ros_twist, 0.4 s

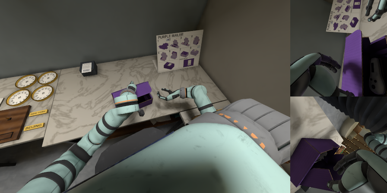R 331 -282 156, 92 28 -28, -33 93 -14, 24, tips 13 21 105, 18 57 105, 3 57 105. L 363 -88 227, 43 19 -88, -70 69 -19, 58, tips 12 -4 104, 17 -75 105, 3 -75 105. Base. Head -26 57. Camera 70 -33 664, 46 -24 -86, -44 -90 1

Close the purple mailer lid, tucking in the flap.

right_twist: {linear: {x: 0.000, y: 0.000, z: 0.000}, angular: {x: 0.00, y: 0.00, z: 0.00}}
right_gripper: {position: 0.024}
right_thumb: {thumb_x: 0.000, thumb_y: 0.000, thumb_z: 0.000}
right_index: {index_x: 0.000, index_y: 0.000, index_z: 0.000}
right_middle: {middle_x: 0.000, middle_y: 0.000, middle_z: 0.000}
left_twist: {linear: {x: 0.058, y: -0.037, z: 0.007}, angular: {x: -0.31, y: 0.51, z: 0.72}}
left_gripper: {position: 0.065}
left_thumb: {thumb_x: 0.000, thumb_y: 0.004, thumb_z: 0.000}
left_index: {index_x: 0.000, index_y: -0.005, index_z: 0.000}
left_middle: {middle_x: 0.000, middle_y: -0.004, middle_z: 0.000}
cmd_vel: {linear: {x: 0.000, y: 0.000}, angular: {z: 0.000}}
head: {pan: 0.00, tilt: 0.00}
